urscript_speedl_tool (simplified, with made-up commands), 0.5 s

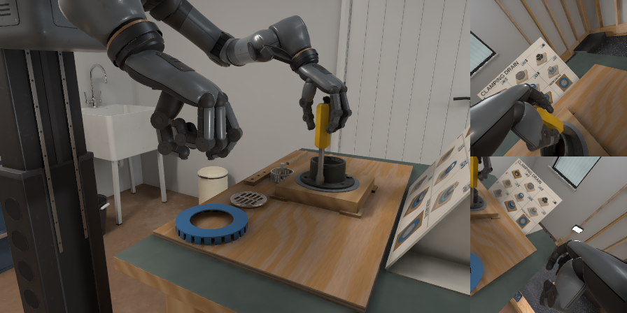R -48 114 390, 0 100 0, 96 -1 -27, 9, tips 17 29 107, 25 64 109, 6 44 75, -13 40 67. L 190 127 707, 0 100 0, -74 0 67, 31, tips 17 -23 123, 26 -71 124, 6 -71 125, -13 -41 64. Base. Camera 319, 0 27 96, 100 0 0

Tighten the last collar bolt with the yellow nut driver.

right: speedl(in_tool([0.000, 0.000, 0.000, 0.00, 0.00, 0.00]), a=5)
right: rq_move(231)
right: set_thumb([0.000, 0.000, 0.000])
right: set_index([0.000, 0.000, 0.000])
right: set_middle([0.000, 0.000, 0.000])
right: set_ring([0.000, 0.000, 0.000])
left: speedl(in_tool([-0.001, -0.005, -0.002, 0.02, 0.00, -1.75]), a=5)
left: rq_move(170)
left: set_thumb([0.000, 0.001, 0.002])
left: set_index([0.000, 0.000, 0.000])
left: set_middle([0.000, 0.000, 0.000])
left: set_ring([0.000, 0.000, 0.002])
set_base([0.000, 0.000, 0.000])
